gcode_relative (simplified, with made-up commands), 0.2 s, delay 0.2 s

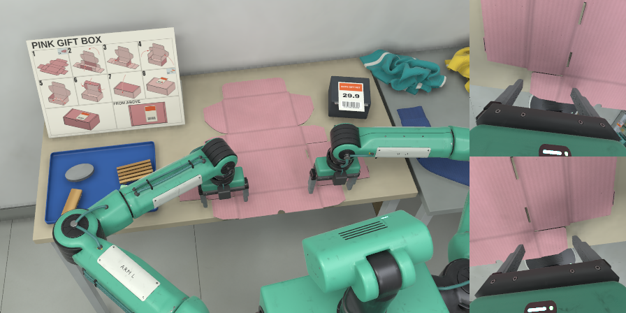R 499 -148 33, 1 5 -100, -11 -99 -5, 100. L 531 146 33, 0 -5 -100, -10 -99 5, 101. Base. Camera -208 282 1286, 57 -13 -81, -24 -97 -1

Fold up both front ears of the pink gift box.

T1 G91 G1 X0.4 Y-0.1 Z-0.2
T2 G91 G1 X-0.2 Y-0.5 Z-0.1
